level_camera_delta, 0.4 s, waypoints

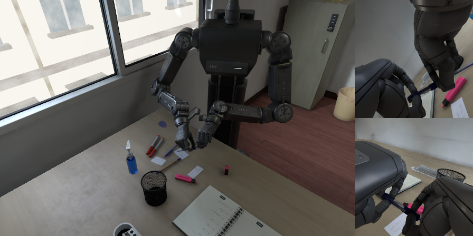R 40 692 714, 45 80 -40, -40 -22 -89, 0, tips 15 29 90, 16 46 92, 5 37 54, -8 35 48, -18 34 44. L 75 672 703, -17 78 -60, 50 59 63, 1, tips 15 -28 90, 16 -46 92, 6 -38 54, -9 -36 48, -19 -34 44. Camera 774, -2 59 81, 100 4 0

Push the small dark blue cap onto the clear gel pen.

R505496502496501487501t501503499i501496498m500500500r499501499l500500500 L515486496502502499504t500502500i500496500m500500500r500500500l500500500
